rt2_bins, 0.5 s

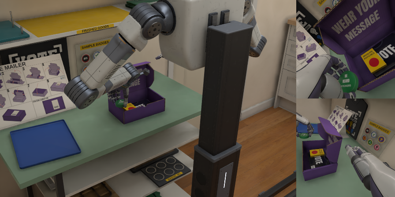R 461 -257 1016, -22 38 -90, 71 69 12, 29, tips 56 104 74, 27 143 97, 4 153 102, -18 145 97, -40 123 85. L 393 136 941, 0 0 -100, -100 3 0, 49, tips 15 -15 125, 21 -78 125, 4 -79 125, -13 -73 122, -28 -75 109. Base. Camera -900 934 1766, 71 -53 -47, -59 -80 0

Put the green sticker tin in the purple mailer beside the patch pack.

0 128 128 128 128 128 128 179 128 128 128 128 128 128 128 128 128 128 128 128 128 128 128 123 34 127 128 128 124 165 128 128 128 128 128 128 128 128 128 128 128 128 128 128 128 128 128 128
